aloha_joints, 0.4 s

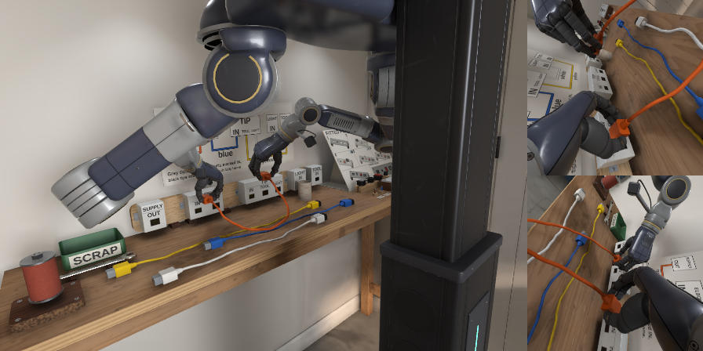R joints 54 61 -88 123 45 -67 -13, 440 -89 1052, 44 -16 -88, 34 94 0, 25, tips 16 26 125, 24 66 125, 6 66 125, -10 43 56, -22 42 51. L joints 46 59 -84 94 72 -53 -58, 531 75 996, 45 -1 -89, -2 100 -2, 25, tips 15 -25 124, 24 -65 126, 6 -66 125, -10 -43 56, -22 -42 51. Torso joints 674. Base. Camera -293 466 1250, 78 -58 -21, -61 -79 -6
[0.803, 1.029, -1.458, 1.632, 1.261, -0.932, -1.004, 0.27, 0.015, -0.025, 0.124, 0.024, -0.065, 0.126, 0.006, -0.066, 0.125, -0.010, -0.043, 0.056, -0.022, -0.042, 0.051, 0.937, 1.056, -1.535, 2.155, 0.780, -1.171, -0.225, 0.26, 0.016, 0.026, 0.125, 0.024, 0.066, 0.125, 0.006, 0.066, 0.125, -0.010, 0.043, 0.056, -0.022, 0.042, 0.051, 0.674, 0.000, 0.000, 0.000]

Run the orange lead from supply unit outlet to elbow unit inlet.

[0.735, 0.978, -1.480, 1.445, 1.303, -0.854, -1.134, 0.11, 0.018, -0.041, 0.120, 0.023, -0.056, 0.123, 0.006, -0.060, 0.123, -0.010, -0.044, 0.056, -0.021, -0.041, 0.051, 0.939, 1.054, -1.539, 2.155, 0.777, -1.169, -0.225, 0.11, 0.016, 0.039, 0.122, 0.023, 0.059, 0.123, 0.006, 0.061, 0.123, -0.011, 0.043, 0.056, -0.022, 0.042, 0.051, 0.675, 0.000, 0.000, 0.000]
